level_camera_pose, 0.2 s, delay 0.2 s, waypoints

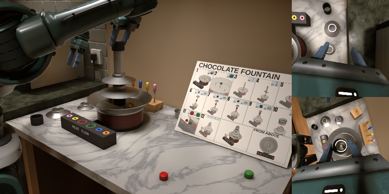R -108 144 1085, -36 87 34, 69 0 72, 50. L -350 275 1281, -34 90 -25, -59 0 81, 70. Base. Camera 487, 0 32 95, 100 -1 0
R473536521464587534569500572050 L413569570466590475441500581070 B500500500

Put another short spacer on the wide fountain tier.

R473553521464587534569501572048
